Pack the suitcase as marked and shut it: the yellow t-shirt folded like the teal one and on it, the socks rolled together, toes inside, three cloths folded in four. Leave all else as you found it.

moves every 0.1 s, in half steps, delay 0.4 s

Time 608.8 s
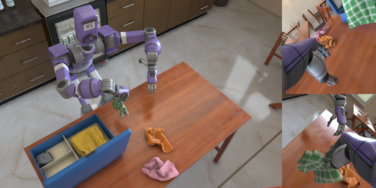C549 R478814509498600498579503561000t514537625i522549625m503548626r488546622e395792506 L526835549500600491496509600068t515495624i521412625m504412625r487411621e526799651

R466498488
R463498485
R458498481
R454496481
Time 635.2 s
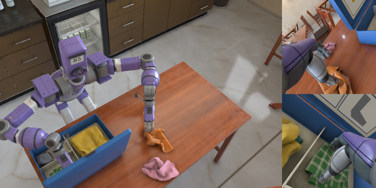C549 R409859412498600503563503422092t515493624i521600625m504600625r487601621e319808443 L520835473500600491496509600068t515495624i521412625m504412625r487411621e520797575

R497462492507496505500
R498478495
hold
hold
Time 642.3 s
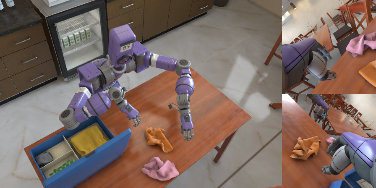C549 R499822473507600496582492444040t515519624i521574626m504574626r487575621e410799457 L576838454505596473482527595039t515480624i521426625m504426625r487425622e580800565

L496502494
hold
hold
L490504492502492501500t500499500i500502500m500502500r500502500
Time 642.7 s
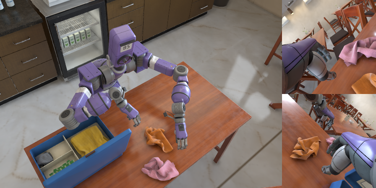C549 R499822473507600496582492444040t515519624i521574626m504574626r487575621e410799457 L567842442504595470488530594039t515480624i521426625m504426625r487425622e575803554

L479510483506484502500t500496500m500501500
L469516475509478504500t500499500m500501500
L466520471510472502500t500496500i500501500m500501500
L468522472510470502500t500501500
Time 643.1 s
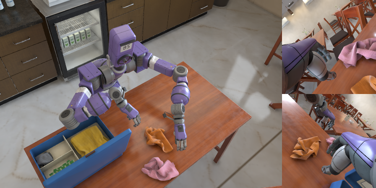C549 R499822473507600496582492444040t515519624i521574626m504574626r487575621e410799457 L567843442504595470487531594039t515480624i521426625m504426625r487425622e574803552

L469524475510470502500
L473526476510470502500
L475528477507474503500
L479532478506480502500
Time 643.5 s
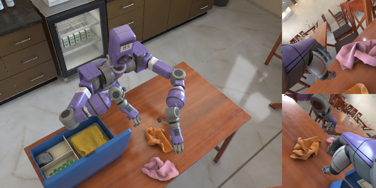C549 R499822473507600496582492444040t515519624i521574626m504574626r487575621e410799457 L561846437506597476472525593035t515478624i521428625m504427625r487427622e569804545

L483538478504482501500e457510463
L487538480504484501500
L491534485502486501500
L496530494502492501500
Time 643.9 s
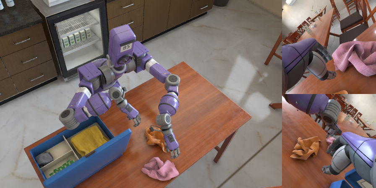C549 R499822473507600496582492444040t515519624i521574626m504574626r487575621e410799457 L554852431508599485450517585036t515479624i521428625m504428625r487427622e557806532

L499524497
L501518498500498500500
L500516500
L500512500
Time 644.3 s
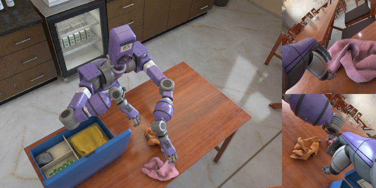C549 R499822473507600496582492444040t515519624i521574626m504574626r487575621e410799457 L552860428508599488441514580036t515479624i521428625m504428625r487427622e551808527

L500506500
L500502500
hold
hold
